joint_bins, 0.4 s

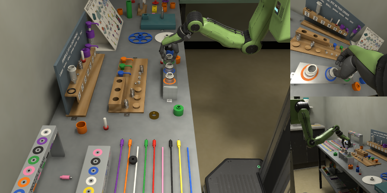R joints 2 16 119 -87 28, 469 -262 151, 0 0 -100, 92 -39 0, 19, tips 15 30 124, 23 64 125, 7 64 125, -10 40 66. Torso joints 815. Base. Camera 522 917 857, 4 -78 -62, -100 -3 -3

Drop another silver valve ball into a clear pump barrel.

128 128 129 129 127 51 128 128 128 128 128 128 128 128 128 128 128 128 128 138 129 161
